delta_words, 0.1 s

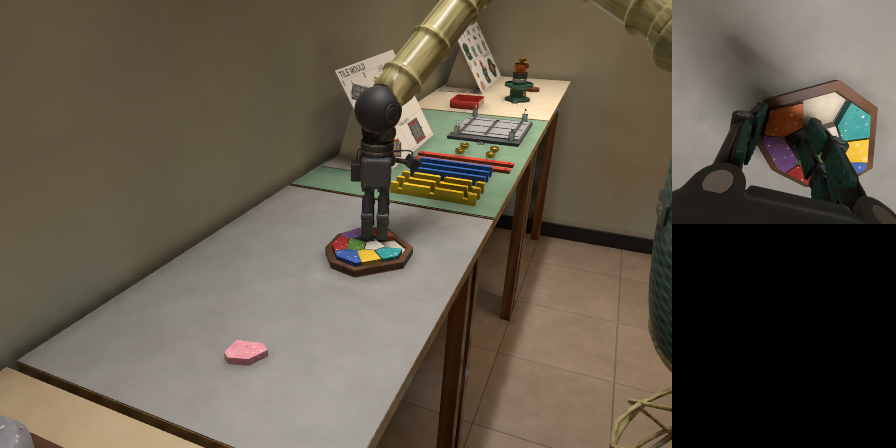R 75 477 1038, 0 100 0, -12 0 -99, 53. Camera 517, 0 42 91, 100 1 0

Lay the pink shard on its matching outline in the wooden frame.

R up 3 open 7
